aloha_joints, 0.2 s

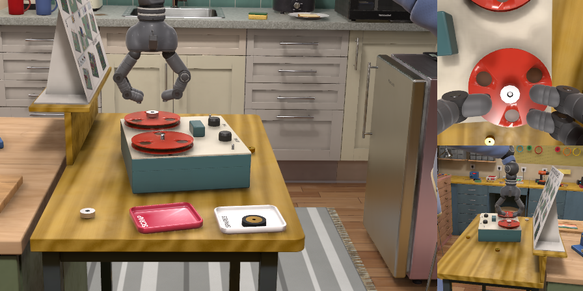R joints 122 22 -115 96 -76 28 146, 790 -77 138, 0 0 -100, 97 26 0, 39, tips 0 -31 158, 15 30 160, -15 30 160. Torso joints 548. Base. Camera 355 1443 512, 18 -94 -29, -98 -19 2
[2.137, 0.392, -2.007, 1.678, -1.319, 0.491, 2.545, 0.25, 0.000, -0.031, 0.158, 0.015, 0.030, 0.160, -0.015, 0.030, 0.160, 0.548, 0.000, 0.000, 0.000]

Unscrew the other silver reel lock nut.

[2.164, 0.389, -2.051, 1.692, -1.279, 0.503, 2.652, 0.25, 0.000, -0.031, 0.158, 0.015, 0.030, 0.160, -0.015, 0.029, 0.160, 0.550, 0.000, 0.000, 0.000]
